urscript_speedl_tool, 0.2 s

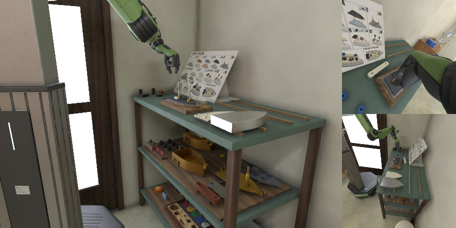R 9 83 1152, 11 99 9, 86 -5 -50, 7, tips 15 31 125, 16 62 126, 6 44 75, -10 40 66. Base. Camera 1050, 0 26 97, 100 1 0

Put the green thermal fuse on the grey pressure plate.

speedl(in_tool([0.002, -0.001, 0.001, 0.00, 0.00, 0.00]), a=5)
rq_move(235)
set_thumb([0.000, 0.000, 0.000])
set_index([0.000, 0.000, 0.000])
set_middle([0.000, 0.000, 0.000])
set_ring([0.000, 0.000, 0.000])
set_base([0.000, 0.000, 0.24])
